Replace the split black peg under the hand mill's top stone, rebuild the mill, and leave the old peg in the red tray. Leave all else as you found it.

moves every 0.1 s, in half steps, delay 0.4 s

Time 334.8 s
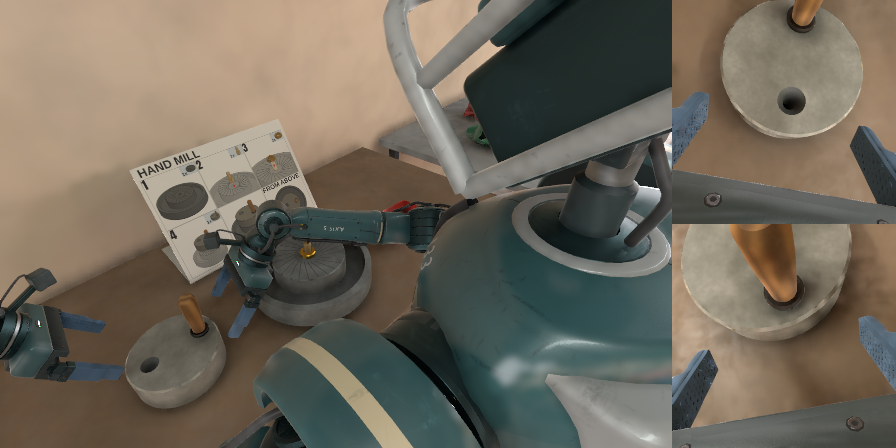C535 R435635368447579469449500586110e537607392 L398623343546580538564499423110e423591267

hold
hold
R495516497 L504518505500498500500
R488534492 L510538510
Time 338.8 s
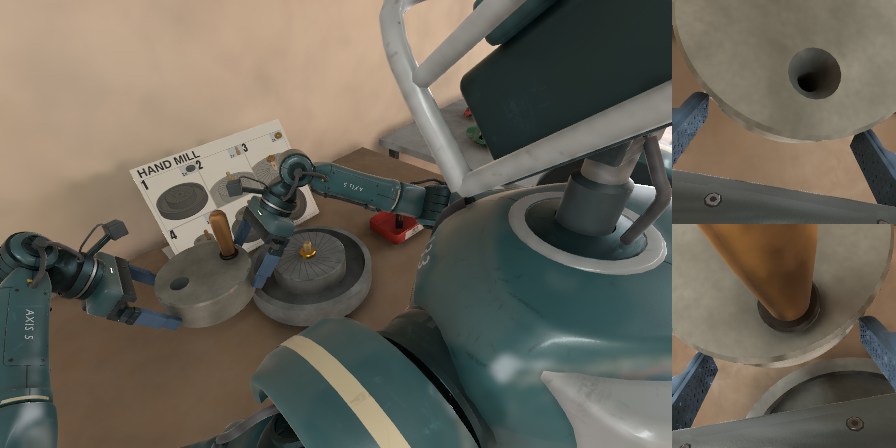C535 R449616382448579466446500584110e547602404 L421616363552579533554499416110e423594279

R549478534 L608474586
R548478533 L607472585511502488500
R546478529 L604472581
R539476524 L601472576
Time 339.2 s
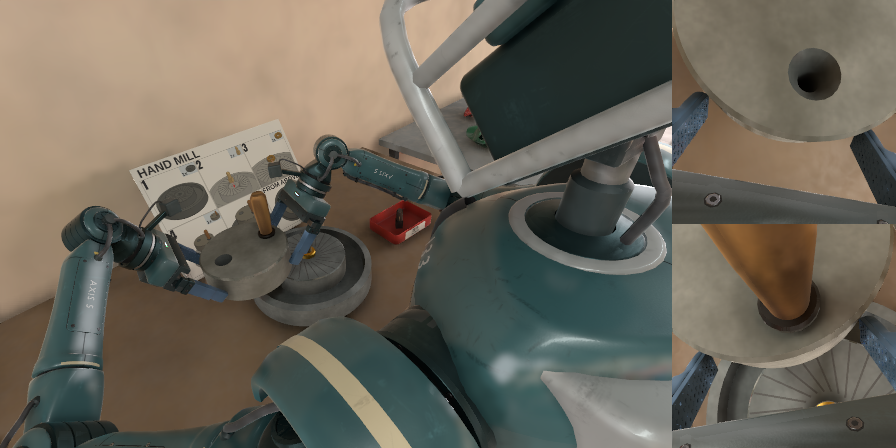C535 R462616394448579467446500584110e562604410 L435616375551579533554500416110e425596289

R530478516 L590474567
R517478507 L580472557
R498478489 L559472541
hold
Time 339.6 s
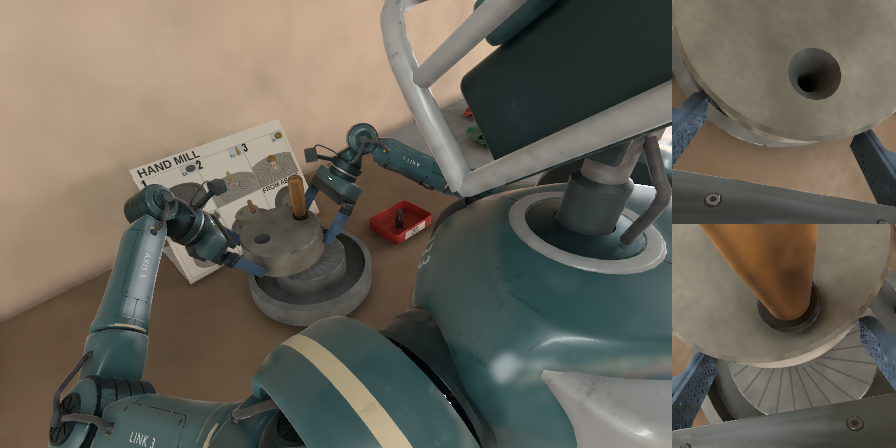C535 R480616410448578467447501585110e576603414 L452616391552579532554499416110e430597302

R474478467
hold
hold
R474486467 L538480519
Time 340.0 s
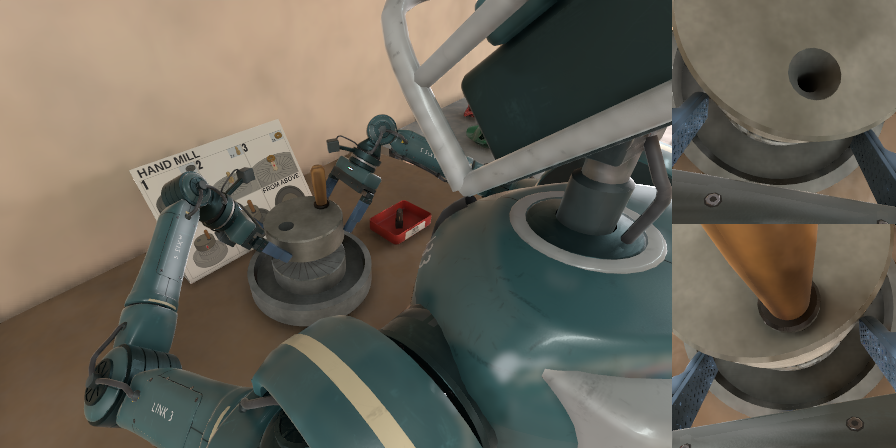C535 R489616418448578467447501585110e584602415 L462616399552579532553499415110e433597310

R474496467 L538488519
R474502467 L538494519
R474502467 L538496519
R472502466 L538500519
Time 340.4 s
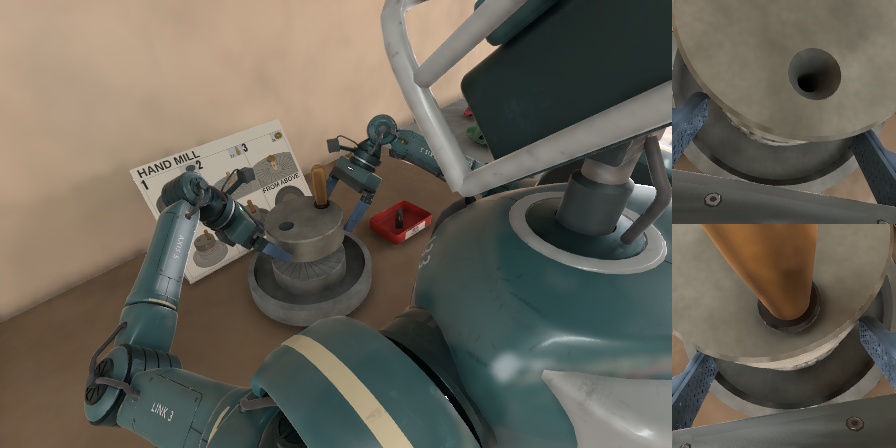C535 R489616418448579467447501585110e584602415 L461616399552579532553499415110e433597310

R472502466 L538500519
R471502468e486524485 L537500520
R471502468 L539500522
R472500466 L540500520
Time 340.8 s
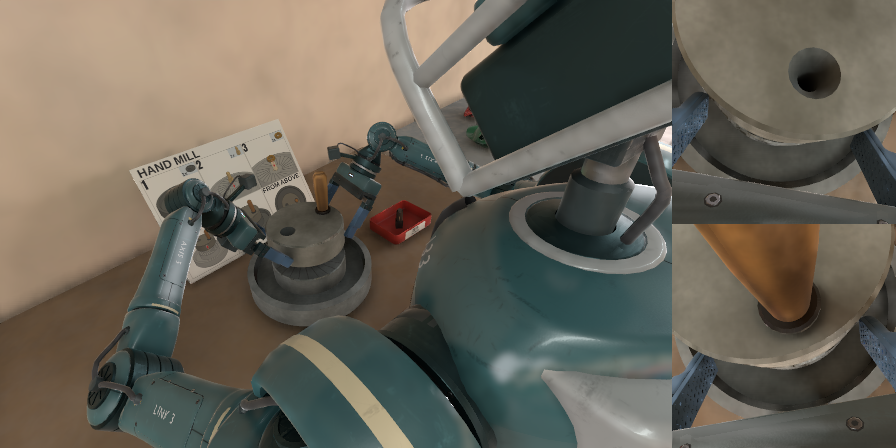C535 R489620418448579467447501585110e585604414 L462619399552579532553499415110e434598309

R472496466 L540496520
R471488468
L539482522
hold
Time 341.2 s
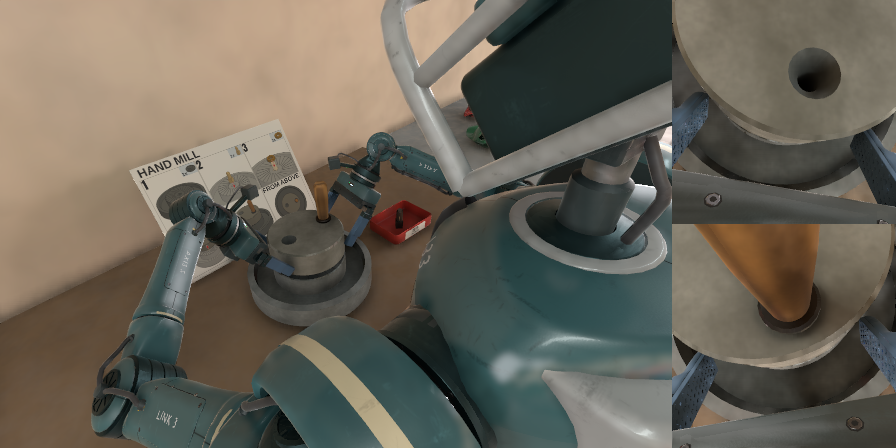C535 R489626418448579467447501585110e586607413 L461626399552579532553499415110e434601308

hold
R471492468 L537490520508500491500
R473498469496492509500 L537498520506500492500
R476504471495494507500 L532504517505500493500
R481508475497494505500 L524508514503500495500e513516509
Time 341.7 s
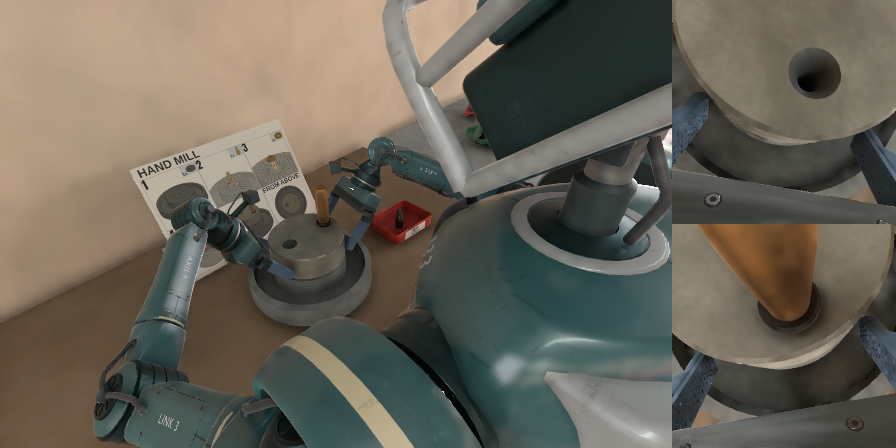C535 R489628418447578467447500585110e586608412 L462628399552579533553500415110e435602307

R489510485498494503500 L513510509501498496500
R499508494500496500500 L499510502498496499500
R511504502 L488506497
R520496509 L476492489500498500500
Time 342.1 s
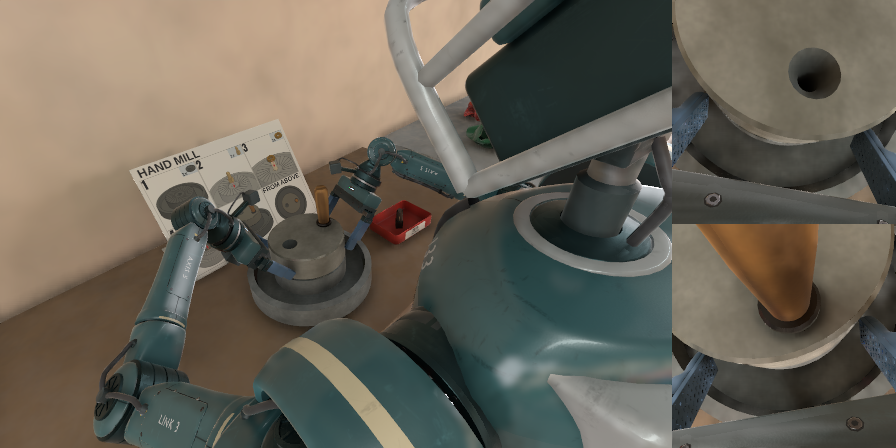C535 R489628418447578467447499585110e586607412 L462628399552579533553501415110e435601307

R529466518500498500500 L472464481500498500500
R531444521501500498500 L471444478499494502500
R528428534502502494500 L474436475498484503500
R524418543505504489500 L476432471494474505500
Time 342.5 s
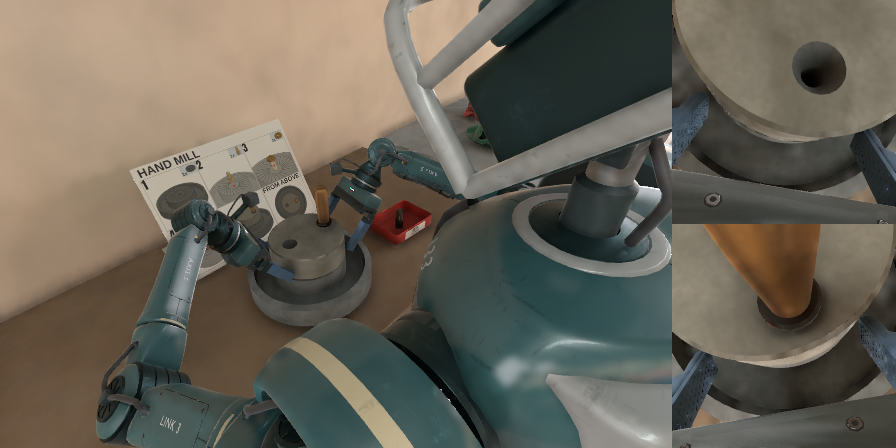C535 R490629418448579467446500584110e587608412 L460629399552579533554500416110e435602307

R522414546508506488500 L480434469493468507500
R517418546508506488500 L484440470493468507500
R513432538507504490500 L486442471493468507500
R508452527505504493500 L486444471494468505500
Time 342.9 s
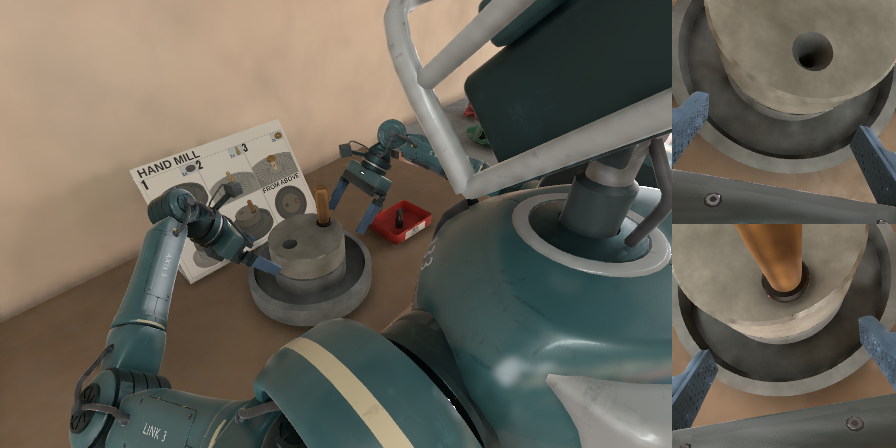C535 R496618424449580468446500584110e589602415 L455619394548580536560500420110e431598303

R506474516 L488454475494474505500
R502492504501500498500 L491464482495480504500
R500500500 L496480492497488501500
L498494496
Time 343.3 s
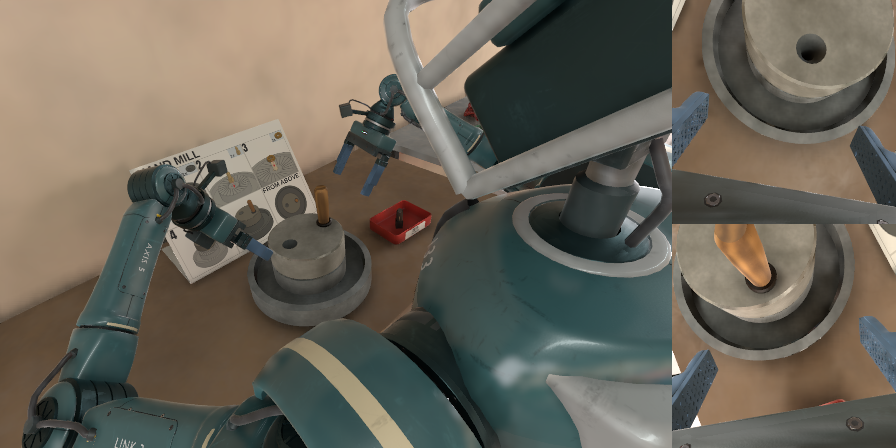C535 R500601433455585474450500586110e585590421 L450605387534584542578500437110e426592297

hold
hold
hold
hold
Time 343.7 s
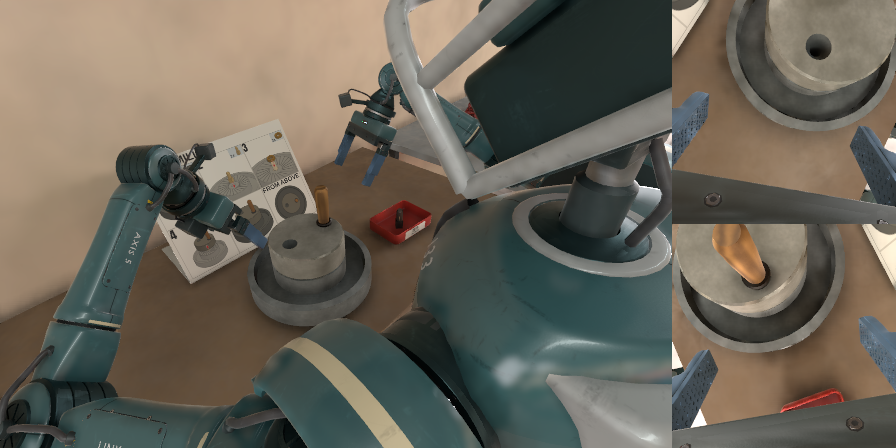C535 R501597435456586475450500587110e584588421 L449598383525586544586500450110e424588295

hold
hold
hold
hold
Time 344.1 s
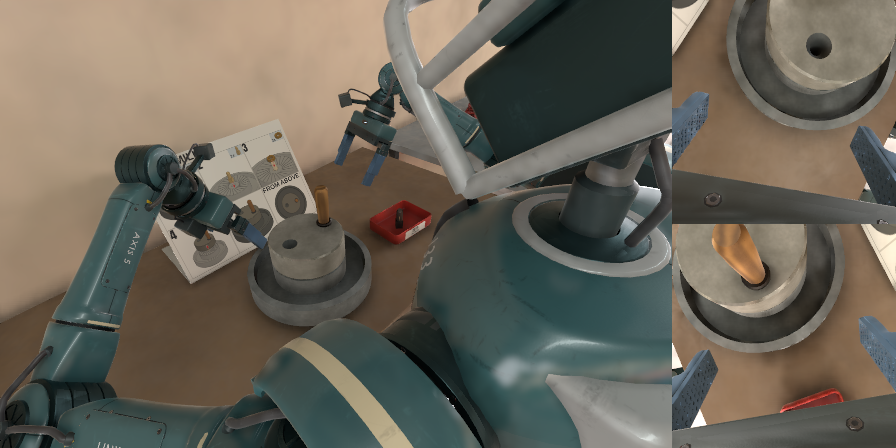C535 R501597435456586475450500587110e584588421 L448597383525586544587500450110e424588295

hold
hold
hold
hold
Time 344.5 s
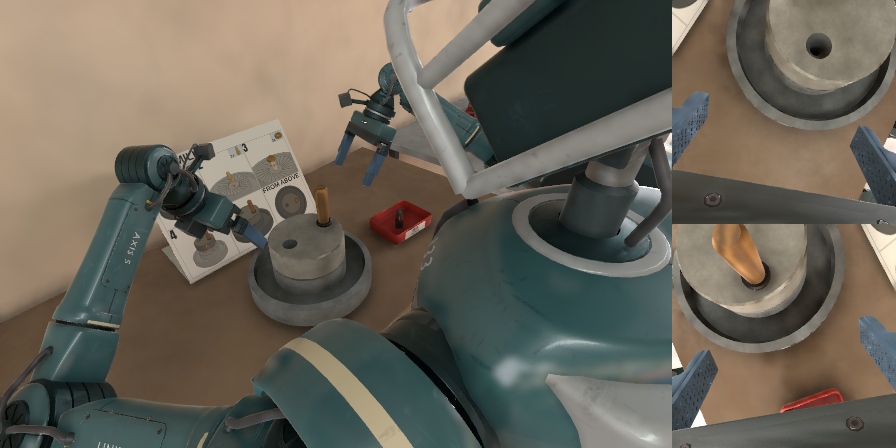C535 R501597435456586475450500587110e584588421 L448597383525586544587500450110e424588295

done
